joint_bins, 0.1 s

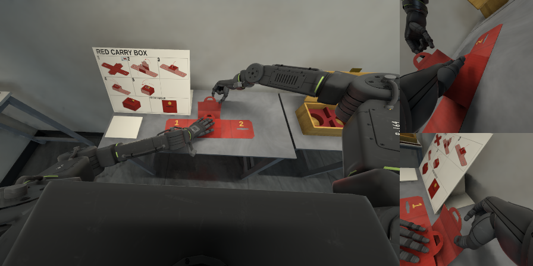R joints 84 36 -106 81 119 -32 -5, 564 -58 896, -28 34 -90, 77 63 0, 22, tips 13 15 104, 13 63 106, 5 37 62, -8 34 55, -18 33 50. L joints 31 37 -74 114 5 -45 45, 423 6 781, 19 -16 -97, -73 63 -25, 25, tips 47 -87 63, 23 -120 81, 3 -129 85, -15 -121 84, -34 -104 70. Torso joints 727. Base. Camera 119 2 1378, 47 2 -88, 4 -100 0

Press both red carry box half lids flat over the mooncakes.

131 131 124 135 126 133 135 71 128 128 128 128 128 128 128 128 128 128 128 128 128 128 128 127 131 127 137 122 124 133 80 128 128 128 128 128 128 128 128 128 128 128 128 128 128 128 127 128 128 128
